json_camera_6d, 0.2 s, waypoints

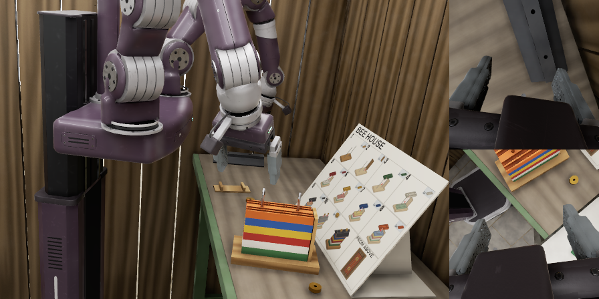R 44 36 845, 12 73 68, 91 20 -37, 94. L 91 -56 1593, -31 85 41, 48 -24 84, 78. Base. Camera 555, 9 -95 -31
{"right": {"position": [0.044, 0.036, 0.845], "rotation": [0.407, -0.656, 0.636, 0.906, 0.201, -0.372], "gripper": 0.094}, "left": {"position": [0.091, -0.056, 1.593], "rotation": [-0.820, -0.462, 0.338, 0.480, -0.235, 0.845], "gripper": 0.078}, "base": [0.000, 0.000, 0.000]}

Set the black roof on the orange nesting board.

{"right": {"position": [0.044, 0.036, 0.845], "rotation": [0.407, -0.656, 0.636, 0.906, 0.201, -0.372], "gripper": 0.094}, "left": {"position": [0.087, -0.058, 1.606], "rotation": [-0.875, -0.443, 0.196, 0.339, -0.270, 0.901], "gripper": 0.078}, "base": [0.000, 0.000, 0.000]}
